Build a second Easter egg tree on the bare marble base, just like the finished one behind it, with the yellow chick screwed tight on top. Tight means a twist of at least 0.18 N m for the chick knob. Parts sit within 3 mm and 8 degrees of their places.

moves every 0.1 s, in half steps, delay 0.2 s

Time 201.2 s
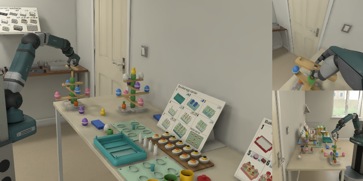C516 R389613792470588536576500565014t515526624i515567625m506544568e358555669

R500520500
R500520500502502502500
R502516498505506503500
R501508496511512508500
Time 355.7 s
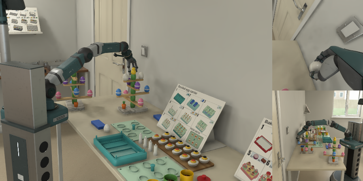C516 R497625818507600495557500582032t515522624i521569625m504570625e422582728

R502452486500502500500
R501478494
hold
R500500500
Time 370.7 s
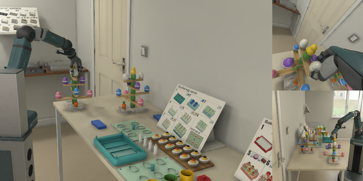C516 R397620775493600504553500585032t515522624i521568625m504569625e352546669

hold
R500502500
R500506498
R500514498
R500518498
R500518500
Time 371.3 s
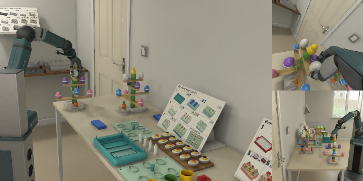C516 R397621774493600505553500585032t515522624i521568625m504569625e352546669

R498516500
R498510500
hold
Ri499491498m501495498
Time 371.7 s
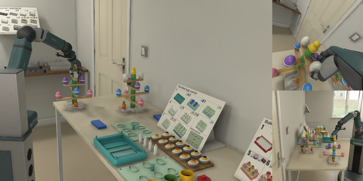C516 R397625774493600505553500585032t515522624i521568625m504569625e352546670

hold
R500500500t501510498i500493499m500496499
Rt500503500i500498500m500499500
R500498500t500499500i500501500m500501500
Rt500497500i500503500m500503500
Rt500495500i500505500m500505500
Rt500493500i500510500m500509500
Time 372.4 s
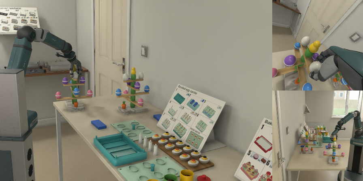C516 R397625774493600505553500585034t515520625i521569626m504570625e352546670

R500498500t500496500i500507500m500507500
R500484500t500499500m500504500
R502466498
R501450496
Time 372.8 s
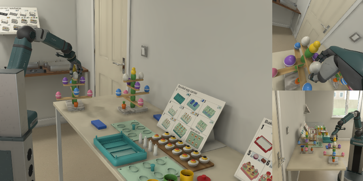C516 R397625774493600505553500585049t515514624i521578626m504578625e352546670

R500440490500502500500
R495432470
R488428447500502500500
R477432429500502500500
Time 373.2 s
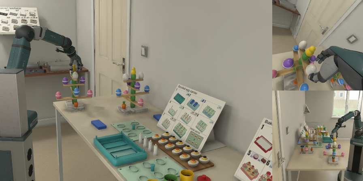C516 R397615773493600505554500584049t515515624i521579626m504579625e351545667

R465442422
R461448421
R462454425
R471466442
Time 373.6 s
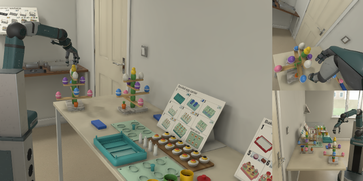C516 R392601760493600506555499584049t515515624i521579626m504579625e344540652

R480478461
R491490481
hold
R500500500
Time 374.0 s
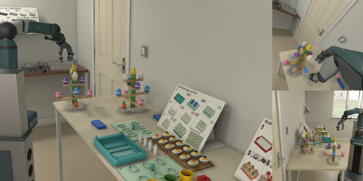C516 R386593747493600506555499584049t515515624i521579626m504579625e337539639

hold
hold
hold
hold
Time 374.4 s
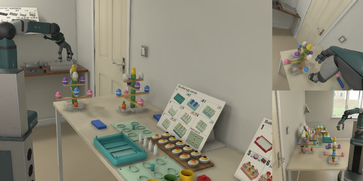C516 R386593746493600505555500584049t515515624i521579626m504579625e337540638

hold
hold
hold
hold
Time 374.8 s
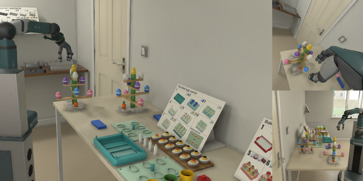C516 R386593746493600505555500584049t515515624i521579626m504579625e337540638

hold
hold
hold
hold
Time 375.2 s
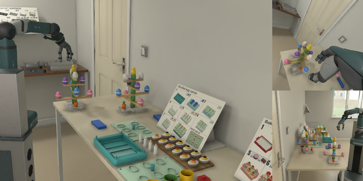C516 R386593746493600505555500584049t515515624i521579626m504579625e337539638

done
